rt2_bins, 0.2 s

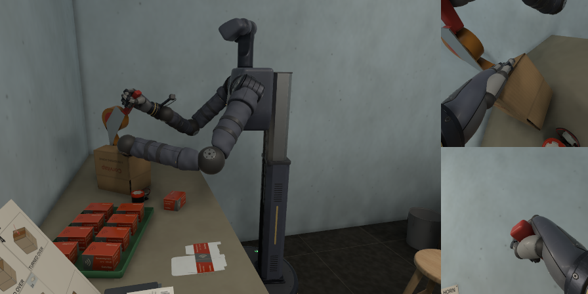R 565 150 1214, 50 86 -2, 60 -33 72, 0, tips 20 60 108, 20 40 77, 4 27 75, -8 25 74, -19 26 75. L 540 151 940, 10 -44 -89, -20 87 -45, 26, tips 56 -104 74, 25 -138 103, 4 -152 104, -17 -145 98, -40 -121 87. Base. Camera 254 1364 1320, -7 -97 -25, -100 7 1

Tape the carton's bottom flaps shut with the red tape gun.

0 128 128 128 128 128 128 255 128 128 128 128 128 128 128 128 128 128 128 128 128 128 128 139 151 131 136 130 130 179 128 128 128 129 126 126 128 127 127 128 128 128 128 127 127 128 128 128
